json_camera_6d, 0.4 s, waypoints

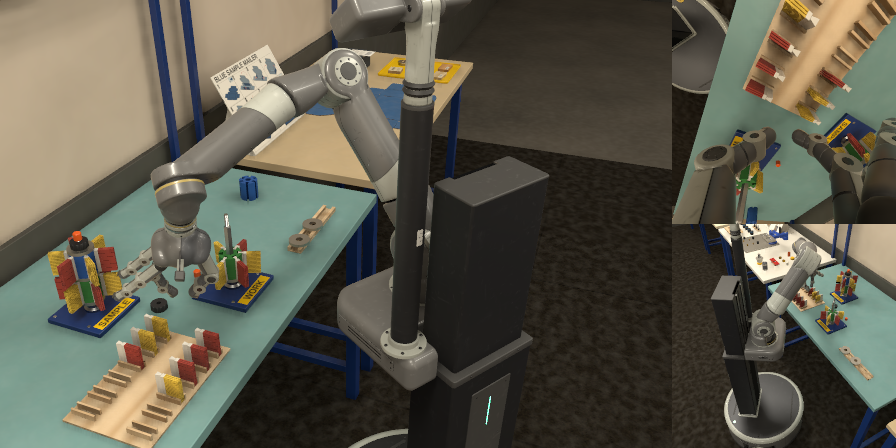R -316 134 1380, -13 73 67, -99 -3 -15, 20, tips 0 -23 175, 30 123 158, 0 21 178, -30 123 159. Base. Camera 986, -1 -86 -51
{"arm": {"position": [-0.316, 0.134, 1.380], "rotation": [0.085, 0.684, -0.725, -0.988, -0.034, -0.148], "gripper": 0.020, "thumb": [0.000, -0.023, 0.175], "index": [0.030, 0.123, 0.158], "middle": [0.000, 0.021, 0.178], "ring": [-0.030, 0.123, 0.159]}, "base": [0.000, 0.000, 0.000]}

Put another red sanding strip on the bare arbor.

{"arm": {"position": [-0.313, 0.169, 1.342], "rotation": [0.549, 0.595, -0.587, -0.810, 0.205, -0.549], "gripper": 0.020, "thumb": [0.000, -0.023, 0.175], "index": [0.030, 0.125, 0.158], "middle": [0.000, 0.021, 0.178], "ring": [-0.030, 0.125, 0.157]}, "base": [0.000, 0.000, 0.000]}
